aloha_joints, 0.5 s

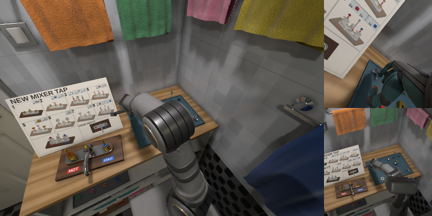R joints -24 16 -16 108 -27 26 49, 539 52 79, 0 1 -100, 96 -29 0, 21, tips 13 16 91, 14 63 92, 5 36 62. Torso joints 467. Base. Camera 13 122 624, 65 -32 -69, -45 -90 0
[-0.424, 0.285, -0.272, 1.883, -0.477, 0.445, 0.862, 0.26, 0.013, 0.016, 0.091, 0.014, 0.063, 0.092, 0.005, 0.036, 0.062, 0.467, 0.000, 0.000, 0.000]

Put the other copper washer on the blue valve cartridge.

[-0.404, 0.447, -0.370, 1.840, -0.513, 0.372, 1.019, 0.27, 0.013, 0.015, 0.091, 0.014, 0.063, 0.092, 0.005, 0.036, 0.062, 0.467, 0.000, 0.000, 0.000]
